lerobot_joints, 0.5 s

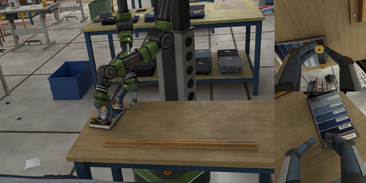R joints -51 -2 77 34 -25 85, 418 150 888, 63 17 -76, 27 -96 0, 24, tips 0 -21 145, 12 20 147, -12 20 146. L joints -4 10 75 -16 -48 -155, 582 212 906, -2 0 -100, 96 26 -2, 15, tips 0 16 145, 12 -15 146, -12 -16 146. Torso joints 822. Base. Camera 1218 1368 1670, -53 -73 -44, -77 63 -12
{"right_j1.pos": -50.6, "right_j2.pos": -2.4, "right_j3.pos": 76.7, "right_j4.pos": 34.1, "right_j5.pos": -25.3, "right_j6.pos": 84.9, "right_grip.pos": 19, "right_thumb_x.pos": 0.0, "right_thumb_y.pos": -21.1, "right_thumb_z.pos": 145.4, "right_index_x.pos": 11.5, "right_index_y.pos": 20.0, "right_index_z.pos": 147.0, "right_middle_x.pos": -11.5, "right_middle_y.pos": 20.4, "right_middle_z.pos": 146.0, "left_j1.pos": -3.6, "left_j2.pos": 9.8, "left_j3.pos": 74.8, "left_j4.pos": -15.9, "left_j5.pos": -48.5, "left_j6.pos": -154.6, "left_grip.pos": 12, "left_thumb_x.pos": 0.0, "left_thumb_y.pos": 16.4, "left_thumb_z.pos": 144.6, "left_index_x.pos": 11.5, "left_index_y.pos": -15.3, "left_index_z.pos": 146.3, "left_middle_x.pos": -11.5, "left_middle_y.pos": -15.5, "left_middle_z.pos": 146.0, "t1.pos": 821.8, "forward.pos": 0.0, "left.pos": 0.0, "turn_left.pos": 0.0}

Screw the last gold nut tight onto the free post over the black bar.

{"right_j1.pos": -50.4, "right_j2.pos": -2.4, "right_j3.pos": 76.0, "right_j4.pos": 35.5, "right_j5.pos": -25.1, "right_j6.pos": 83.8, "right_grip.pos": 21, "right_thumb_x.pos": 0.0, "right_thumb_y.pos": -21.4, "right_thumb_z.pos": 145.5, "right_index_x.pos": 11.5, "right_index_y.pos": 19.9, "right_index_z.pos": 147.0, "right_middle_x.pos": -11.5, "right_middle_y.pos": 24.8, "right_middle_z.pos": 148.7, "left_j1.pos": -4.0, "left_j2.pos": 10.1, "left_j3.pos": 74.9, "left_j4.pos": -18.8, "left_j5.pos": -50.1, "left_j6.pos": -149.6, "left_grip.pos": 18, "left_thumb_x.pos": 0.0, "left_thumb_y.pos": 21.4, "left_thumb_z.pos": 145.2, "left_index_x.pos": 11.5, "left_index_y.pos": -19.6, "left_index_z.pos": 146.9, "left_middle_x.pos": -11.5, "left_middle_y.pos": -20.7, "left_middle_z.pos": 146.4, "t1.pos": 821.4, "forward.pos": 0.1, "left.pos": -0.1, "turn_left.pos": 0.0}
